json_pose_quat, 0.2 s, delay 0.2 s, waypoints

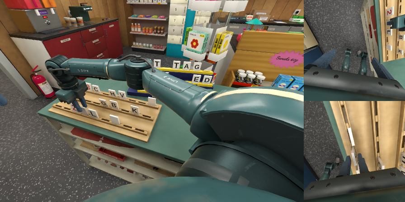R 611 -91 75, 0 0 -100, 47 -88 0, 22. L 448 106 307, 0 0 -100, 0 -100 0, 110. Base. Head -43 41. Camera 91 -57 469, 55 -51 -66, -68 -73 0
{"right": {"position": [0.611, -0.091, 0.075], "rotation": [0.002, -0.970, -0.244, -0.002], "gripper": 0.022}, "left": {"position": [0.448, 0.106, 0.307], "rotation": [0.000, 1.000, 0.000, 0.001], "gripper": 0.110}, "base": [0.000, 0.000, 0.000], "head": [-0.750, 0.722]}

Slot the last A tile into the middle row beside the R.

{"right": {"position": [0.611, -0.090, 0.067], "rotation": [-0.001, -0.971, -0.238, 0.002], "gripper": 0.000}}
